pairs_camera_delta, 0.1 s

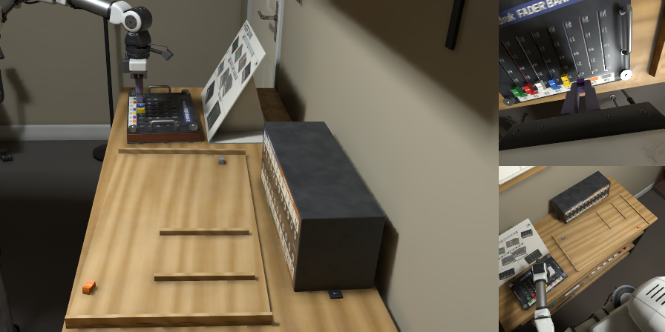R -319 -200 1631, -5 90 44, 15 44 -89, 12. Base. Camera 1462, 5 -89 -45

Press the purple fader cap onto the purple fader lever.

position x=-1 y=+6 z=+10 rotation rx=+0.5 ry=-1.2 rz=-0.9 grip=-12
